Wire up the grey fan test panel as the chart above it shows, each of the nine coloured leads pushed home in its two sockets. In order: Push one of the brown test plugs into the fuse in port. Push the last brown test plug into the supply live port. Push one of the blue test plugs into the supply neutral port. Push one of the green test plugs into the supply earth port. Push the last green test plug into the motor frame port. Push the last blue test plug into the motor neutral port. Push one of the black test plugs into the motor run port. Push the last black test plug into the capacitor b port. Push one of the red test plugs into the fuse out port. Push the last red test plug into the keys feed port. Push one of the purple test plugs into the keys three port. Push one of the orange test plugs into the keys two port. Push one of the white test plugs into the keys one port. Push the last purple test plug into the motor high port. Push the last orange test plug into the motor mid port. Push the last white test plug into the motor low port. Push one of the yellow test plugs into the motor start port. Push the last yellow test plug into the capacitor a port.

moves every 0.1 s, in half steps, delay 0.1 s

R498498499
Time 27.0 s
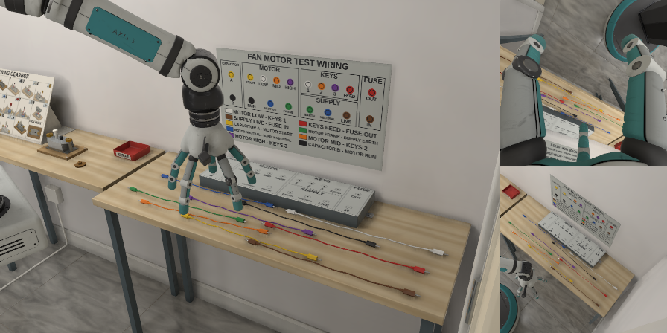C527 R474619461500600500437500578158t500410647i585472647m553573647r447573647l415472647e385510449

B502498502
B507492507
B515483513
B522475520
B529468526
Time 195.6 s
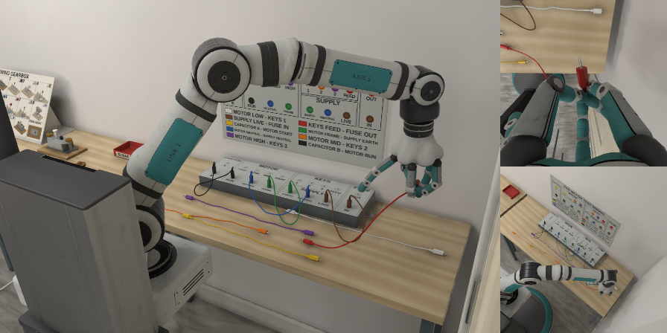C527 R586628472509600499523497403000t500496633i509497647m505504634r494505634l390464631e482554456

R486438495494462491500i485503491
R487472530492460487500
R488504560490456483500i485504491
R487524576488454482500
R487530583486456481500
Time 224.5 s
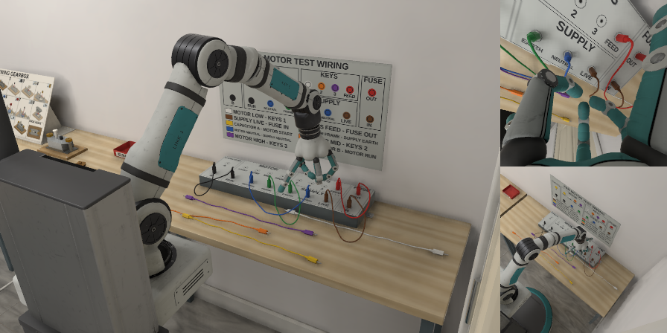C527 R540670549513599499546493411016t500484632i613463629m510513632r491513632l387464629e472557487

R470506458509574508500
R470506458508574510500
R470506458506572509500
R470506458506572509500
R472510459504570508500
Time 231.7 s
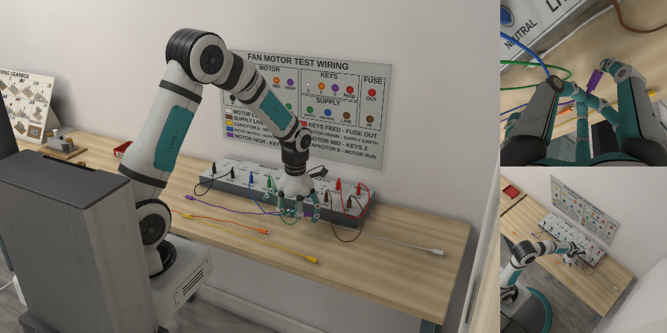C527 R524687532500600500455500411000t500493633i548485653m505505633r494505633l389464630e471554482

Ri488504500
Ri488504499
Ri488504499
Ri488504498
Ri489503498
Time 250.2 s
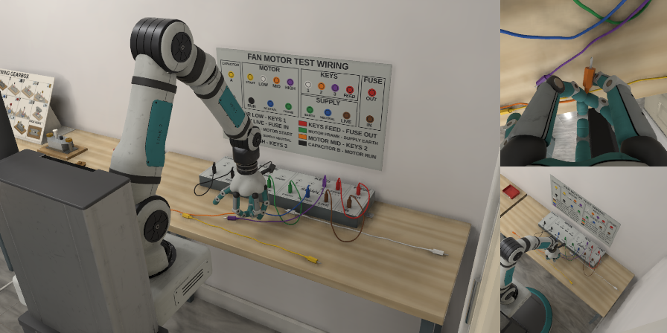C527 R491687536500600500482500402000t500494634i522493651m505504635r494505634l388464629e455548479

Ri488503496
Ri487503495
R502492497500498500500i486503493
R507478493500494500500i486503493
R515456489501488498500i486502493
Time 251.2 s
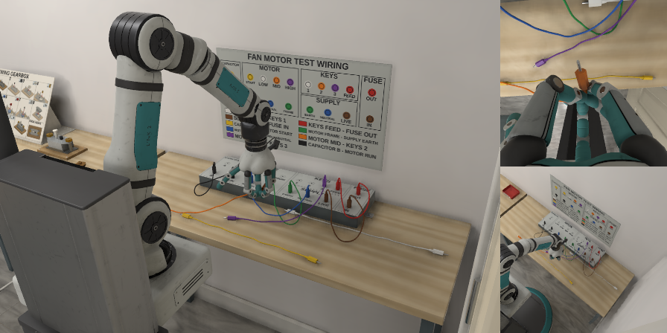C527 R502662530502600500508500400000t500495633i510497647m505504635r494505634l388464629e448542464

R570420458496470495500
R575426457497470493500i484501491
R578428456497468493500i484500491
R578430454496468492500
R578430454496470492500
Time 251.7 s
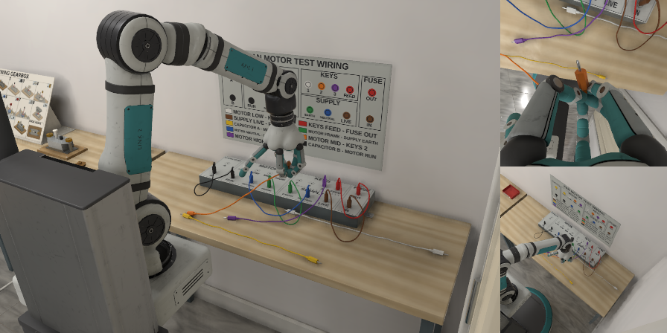C527 R522642519507600500537497407000t500495633i509497647m505504635r494505634l388464629e446541458

R578428454495470494500
R576430455495468494500
R575432457495468494500
R567442469494468491500
R552464494492466487500
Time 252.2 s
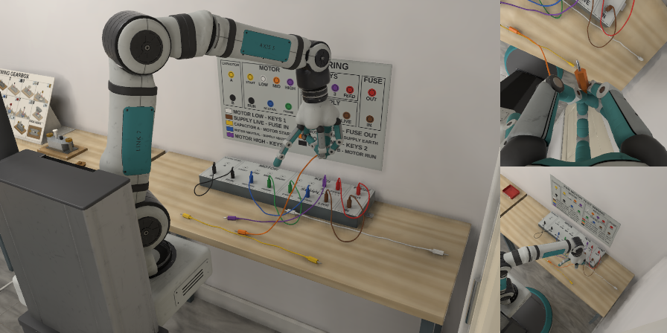C527 R543624508514599499562490422000t500495632i509497647m505504635r494505634l388464629e449541457

R532492524490464483500
R511518556487462479500
R497534575485460475500
R491542584482458476500
R490546585482460476500
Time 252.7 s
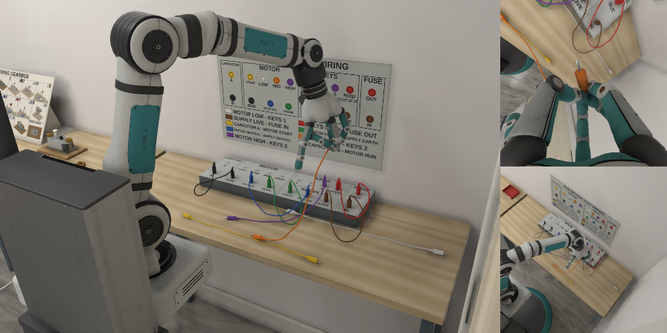C527 R547629523533594494582468452000t500496632i509497647m505504635r494505634l388464629e451542463

R489546584480460476500
R490544583479460478500
R491544584477462477500
R493544582477464477500
R491546584474464478500
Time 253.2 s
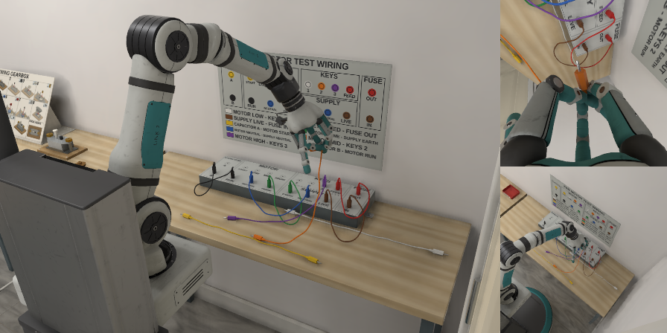C527 R545641546555583491583445493000t500496632i509497647m505504635r494505634l388464629e456547477

R493548582473466479500
R497552583474472478500i485501491
R504558580475476476500
R511566580480482476500
R515572573483488479500
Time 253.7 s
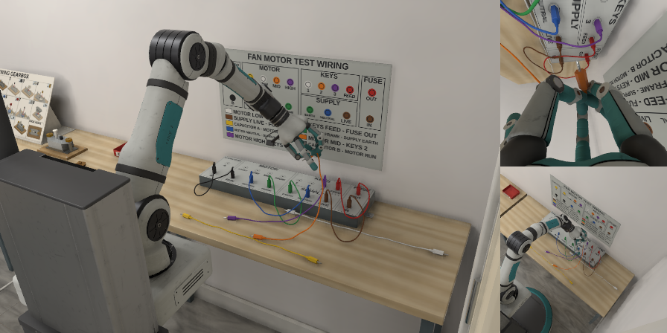C527 R545656569573567489567431527000t500496632i509497647m505504635r494505634l388464629e461560499

R519580557488490482500
R520576535492494487500
R514560515
R509538501501498498500
R505516496
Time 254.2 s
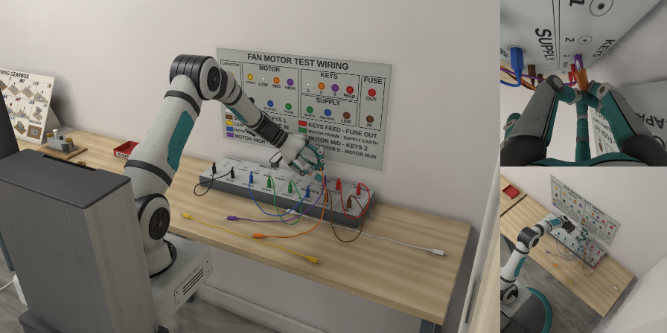C527 R549674579580559488559427535000t500496632i509497647m505504635r494505634l388464629e465575513

hold
hold
Ri506496501
hold
Ri506496501
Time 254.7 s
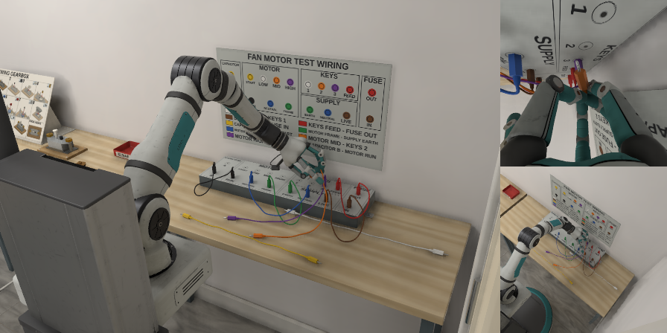C527 R550675579580559488559427535000t500496632i513495647m505504635r494505634l388464629e465575513

Ri506497500
Ri507497500
Ri507498500
Ri507499500
Ri507499499
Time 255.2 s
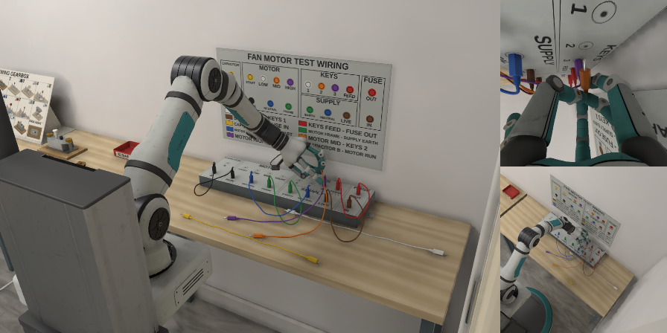C527 R550674579580559488559427535000t500496632i522492648m505504635r494505634l388464629e465575513

Ri507498499
hold
hold
hold
hold
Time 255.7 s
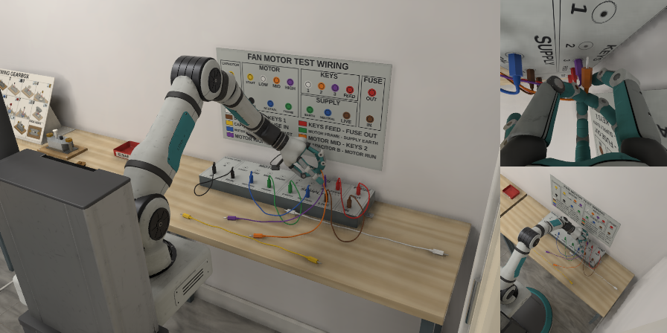C527 R550674579580559488559427535000t500494633i529490647m504504635r494505634l388464629e465575513

hold
R501508498
R501518498
R502518497
R502510497
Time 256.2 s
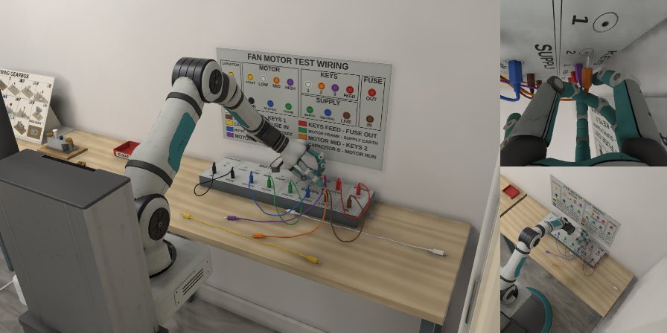C527 R550678579580559488559427535000t500494633i529490647m504504635r494505634l388464629e466577514

R501504498
R501502498
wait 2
R499498497
hold
R498498499
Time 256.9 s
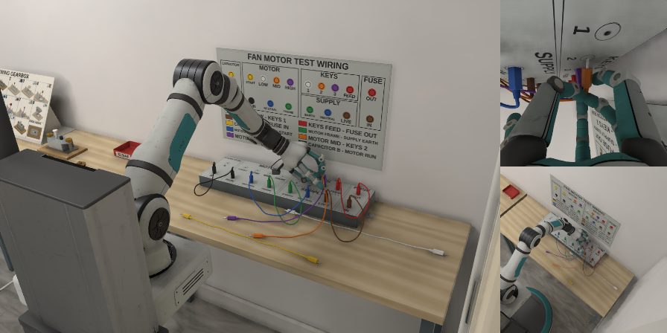C527 R550679579580559488559427535000t500494633i529490647m504504635r494505634l388464629e466577514

R494496501
R491494503
R487494505
R487494505
R487494505
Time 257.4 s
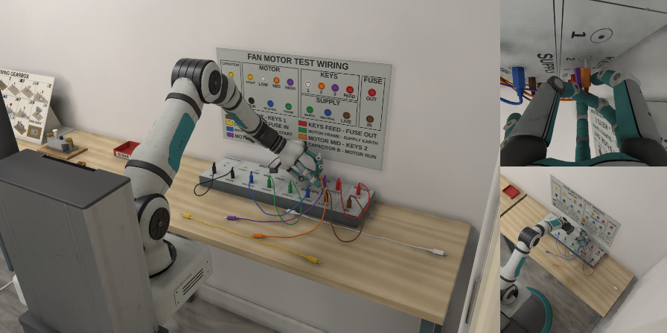C527 R547677580580559488559427535000t500495633i529490647m504504635r494505634l388464629e464577515

R487496505
R487498505
R488500504
R492504502
R498508499
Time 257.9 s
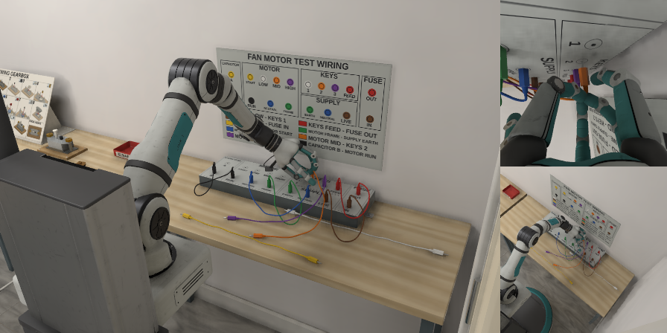C527 R544677582580559488559427535000t500495633i529490647m504504635r494505634l388464629e463577515

R502514497
R501518496
R501518496
R502520494
R502520494
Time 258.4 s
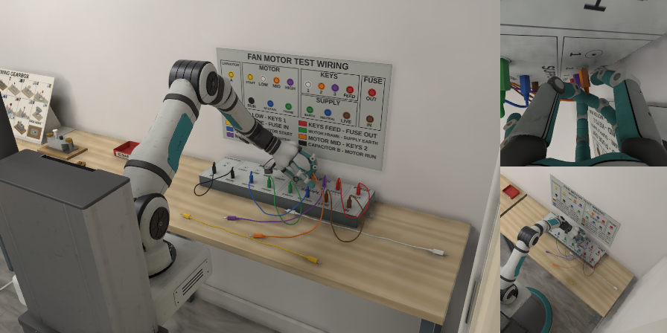C527 R544680582580559488559427535000t500496632i529490647m504505634r494505634l388464629e463579516

R502522494
R502518494
R502520494
hold
hold
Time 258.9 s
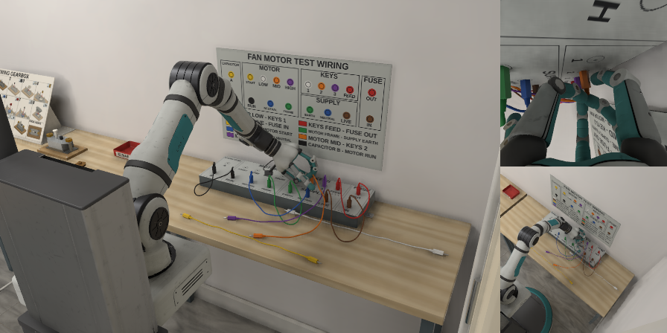C527 R544681582580559489559427534000t500496632i529490647m504506634r494505634l388464629e463579517

R502512497497500501500t500501497i533489505m497496496r503499498l501500502
R501504496t500492500i575476490m502503498r500504498
R501498496t500487500i574476482m505507497r498508498l499500500
R498498496t500486500i568473474m506509497r497510498
R494502498497500505500t500492500i551472473m504506499r497506500
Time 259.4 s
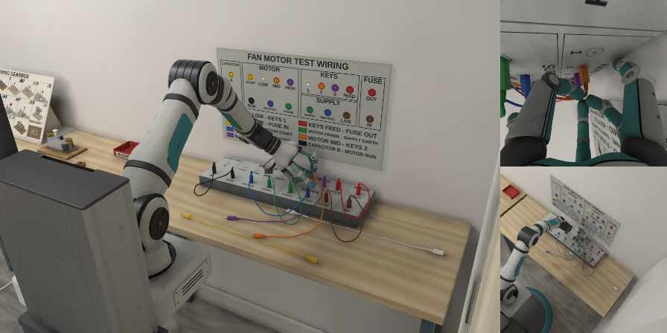C527 R543678582580559489559426533017t500482632i593484645m510513631r492513631l387464629e463578516

R488496499496500509500t500499500i540473471m501502501r498502501
R483478500498498521500t500503500i529477472r499499501
R474460502501496534500i527478472r500499501
R474442499503496546500i518485475m499499501
R481436499508498549500i502496496
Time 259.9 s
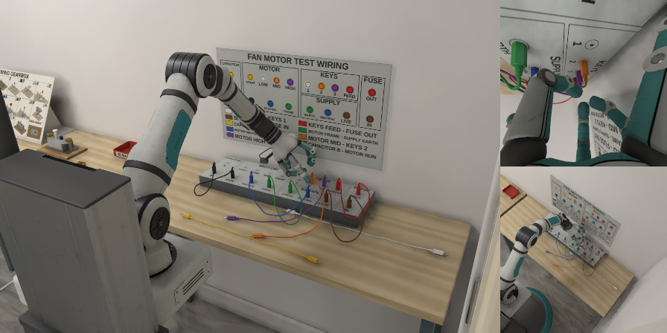C527 R538670582561579491577444532017t500484632i621459619m510513633r490513633l387464629e462570509

R498458492510504538500i495502507
R516484480512512525500i493504509
R534498465516526526500i493504509
R547496452523536530500
R557496442523544530500
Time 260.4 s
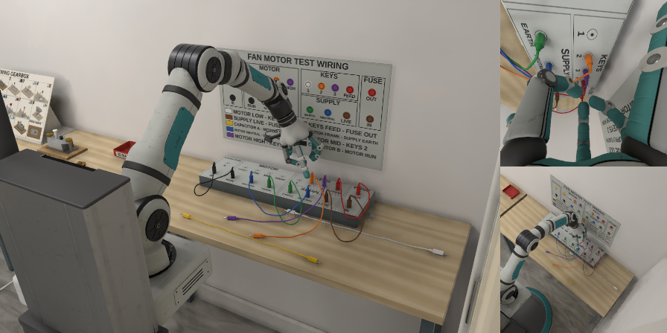C527 R543667576538592494592463511016t500484632i614463628m509513633r490513633l387464629e469566502

R557498437522548527500
R557502437521554519500i501500499
R558500436517556511500
R558500436514558507500
R559500434513558506500
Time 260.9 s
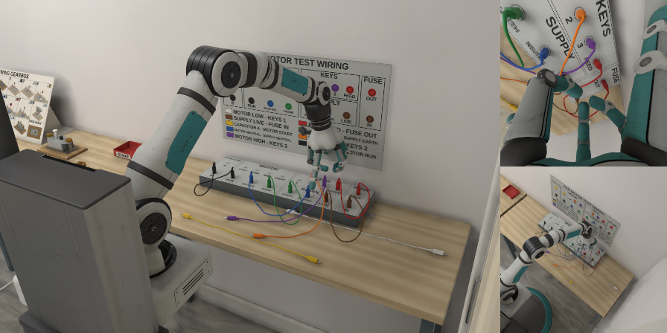C527 R558667560520598497589480458016t500484632i610463631m509513633r490513633l387464629e479567494

R561500435511558505500
R560500437511558505500i504500497
R558502436511558505500
R557500435511560505500i502500498
R557500435508560506500
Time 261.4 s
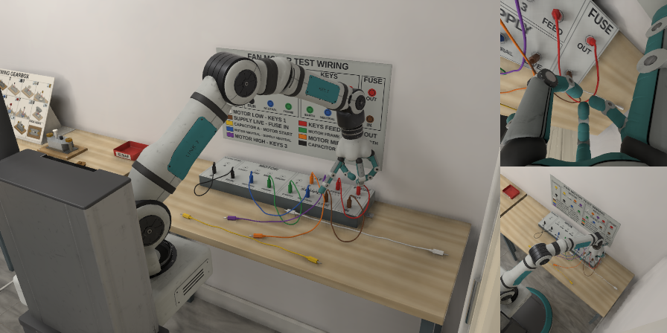C527 R575668543513599499553492416016t500484632i613464629m509513633r490513633l387464629e489570487

R558500436508558506500
R557502437507558507500
R557500437505560506500
R557500437505560506500
R558500436505558506500
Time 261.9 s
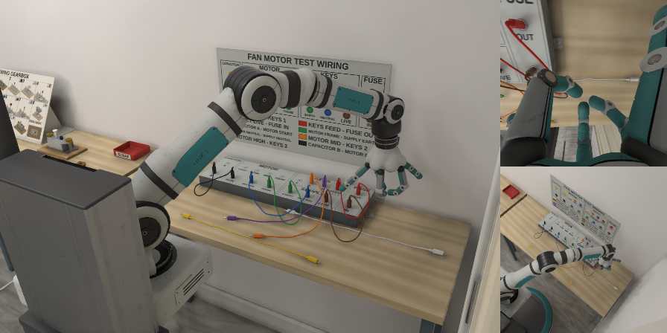C527 R592668524505600500494500400016t500484632i613464629m509513633r490513633l387464629e499577481

R557502435504558505500
R554504438503558507500
R552520441501548506500
R549542446501538503500
R540566455502522501500
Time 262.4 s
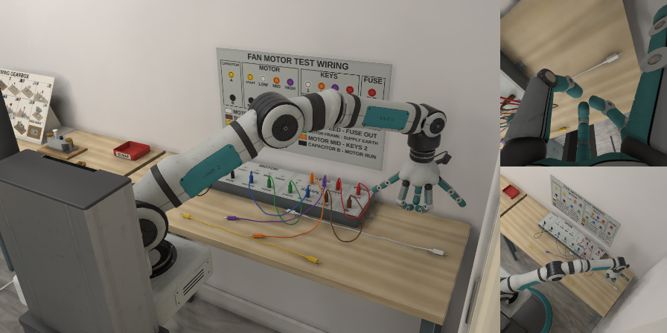C527 R606674510500600500453500412016t500484632i613464629m509513633r490513633l387464629e511592476

R531580465500510500500
R521570473
R511546483
R506520492
hold
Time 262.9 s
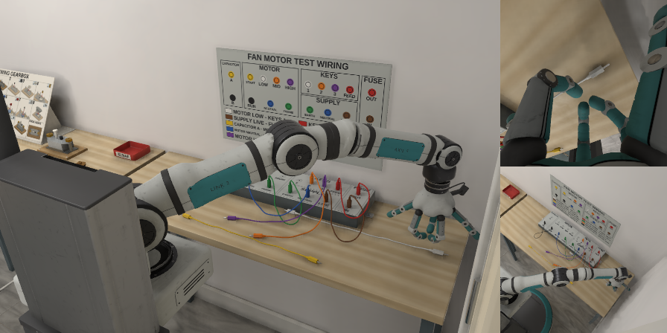C527 R612689503500600500449500414016t500484632i613464629m509513633r490513633l387464629e516604474

hold
hold
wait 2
R494496501
hold
hold
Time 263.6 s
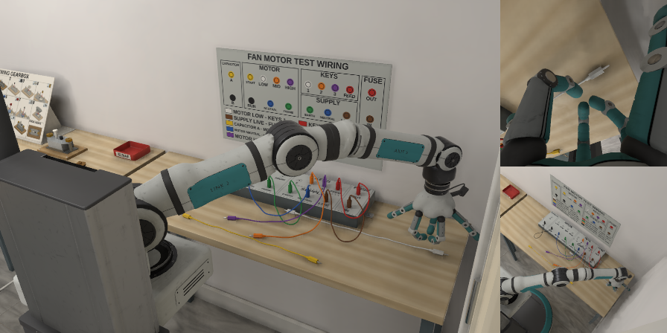C527 R611689504500600500449500414016t500484632i613464629m509513633r490513633l387464629e516604474

hold
R497520501500494500500
R494544501500486500500
R493550503500484500500
R496538502501484498500
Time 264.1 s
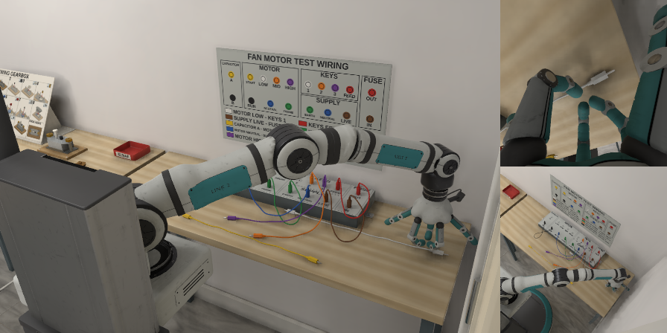C527 R611697504500600500456500410016t500484632i613464629m509513633r490513633l387464629e517607474

R496528499
R498516499
R498506499500500500500
hold
hold
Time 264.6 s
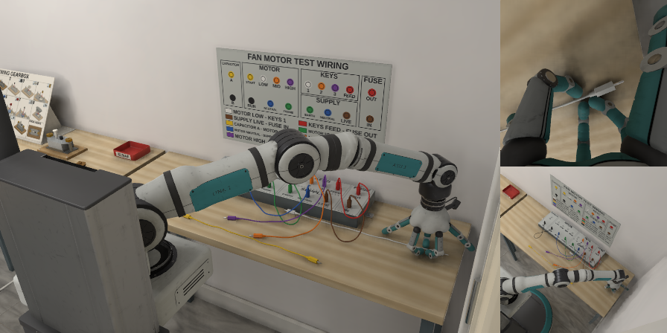C527 R611701504500600500460500408016t500484632i613464629m509513633r490513633l387464629e517609475

R496500499
R496502499
hold
Rm500501500
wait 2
Rt500503501m498498501r502497501
Rt500504501m497497501
Rt500505500m497496500r503496500
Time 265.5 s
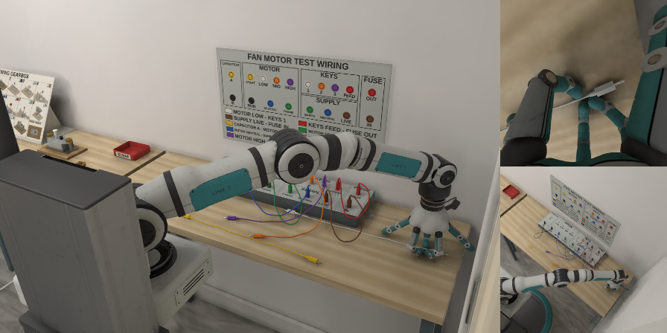C527 R611701504500600500460500408011t500486633i613464629m508511633r492511633l387464629e517609475

Rt500505500m497496500r503496500
Rt500505500m497496500r503496500
Rt500505500m497496500r503496500
Rt500505500m496495501r504496501
Rt500506499m495495501r505495501
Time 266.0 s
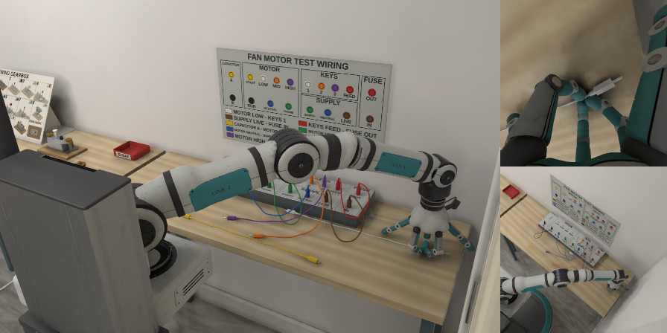C527 R611701504500600500460500408002t500492634i613464629m506507634r494507634l387464629e517609474

Rt500501498m495494500r504496499
Rt500506495i499500501m496495495r505495496l501500500
Rt500513488i495501504m492490489r509490490l503501503
Rt500520482i494501505m488486484r513486485l506501505
R497502501t500521481i494502505m487484483r514485484l506502505
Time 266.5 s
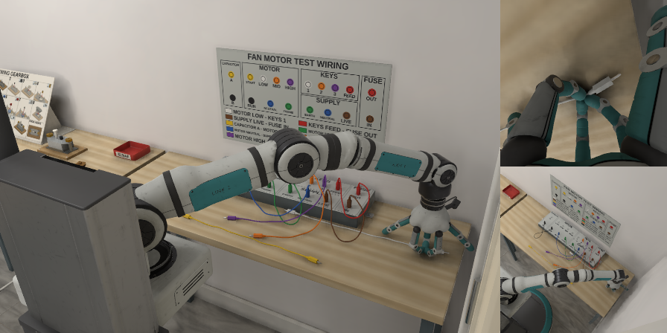C527 R611701504500600500460500408000t500493634i609464632m505505634r494504634l390464631e517609475

R497494501i494502505l506502505
R497480501t500518482i494502505l506502505
R494462501i494502504r513485484l506502505
R492444502i494502504l506502504
R488434504i494502504
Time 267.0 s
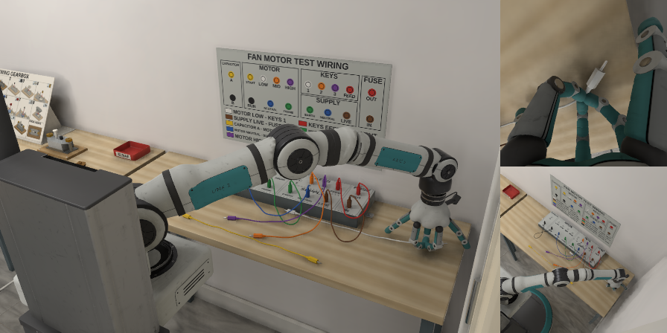C527 R610692505500600500460500408000t500494634i600468639m505503634r495504634l400468640e516604474

R488444504i493502504l503501502
R492472502i493502504l505501503
Ri493502504
R498498499i494502503l503501502
Rl502501501
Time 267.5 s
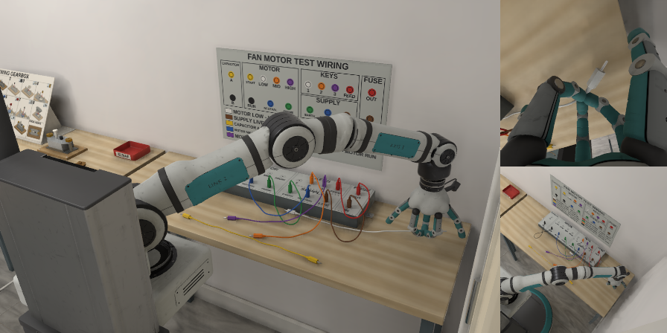C527 R609687505500600500460500408000t500494634i591470644m505503634r495504634l405469643e515599474

hold
hold
Ri498501500l494498495
Ri487504505l492497494
Ri484505506l490497493
Ri484505505l489496492
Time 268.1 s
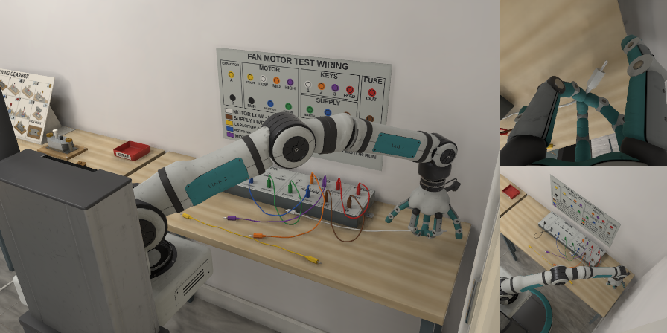C527 R609687505500600500460500408000t500494634i579474649m505503634r495504634l399467638e515599474

Ri483505504l489497491
Ri483505503
Ri483506502
Ri484506501l498499498
Ri485505500
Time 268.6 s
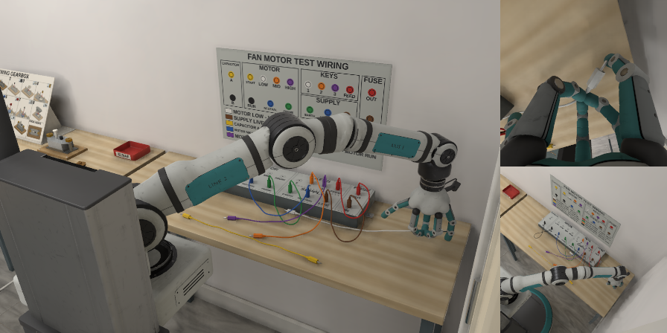C527 R609687505500600500460500408000t500494634i554482653m505503634r495504634l389464630e515599474

Ri487504500
Ri488504500
Ri488504500
Ri488504499
Ri488504498
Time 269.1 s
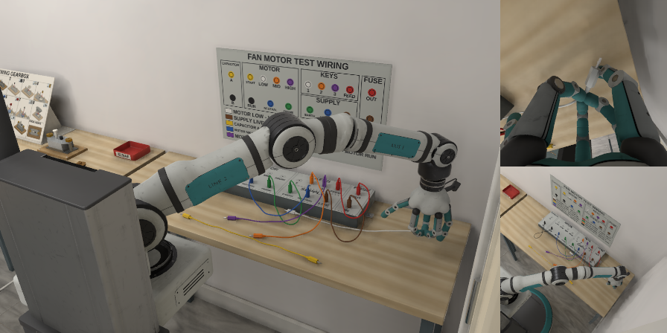C527 R609687505500600500460500408000t500494634i536489653m505503634r495504634l388464629e515599474

Ri487504498
Ri488503498
Ri489503497
Ri487503496
Ri487503495
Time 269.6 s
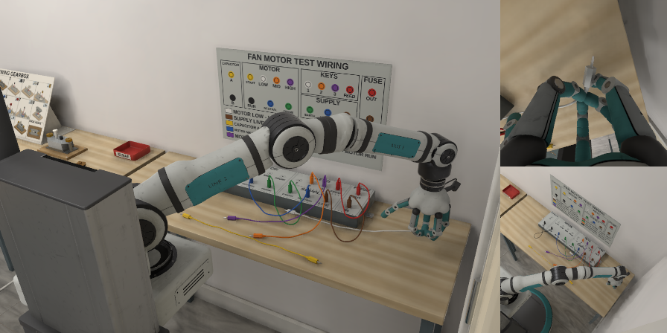C527 R609687505500600500460500408000t500494634i519494650m505503634r495504634l388464629e515599474

Ri488503495
R497484498500496500500i488502495
R497466498500494500500i490501496
R495436497500488500500i490501497
R492410494500482500500i490502496
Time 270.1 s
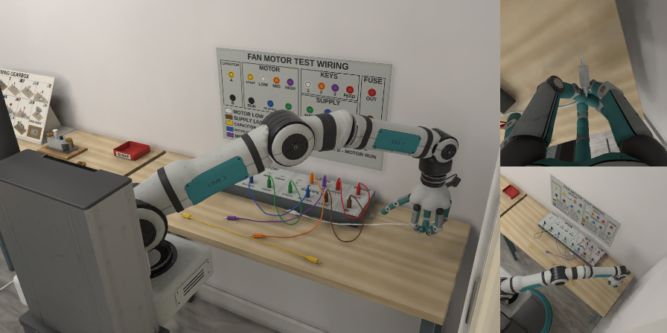C527 R609680505500600500465500406000t500495633i510496647m506503634r495504635l388464629e514596474

R491390489499478497500i489503495
R486384485499478497500i486505492
R482382483501478496500i486506491
R482382480502476494500i487507491
R476390474501476491500
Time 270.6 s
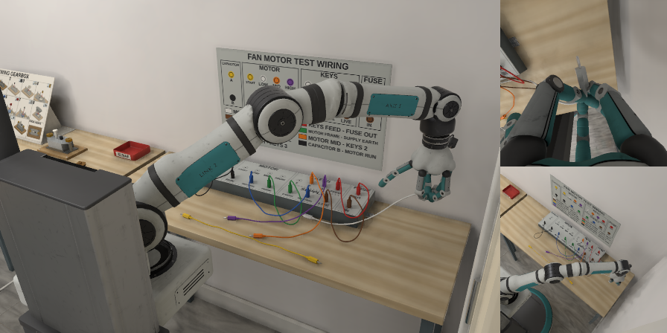C527 R606650501504600501486502401000t500495633i508497648m505504634r495505635l388464629e506580470

R470398465501478491500i493504495
R457412449499478494500i496502497
R446428434496478502500i497502497
R438438424495478504500
R435442422495476504500i496502498
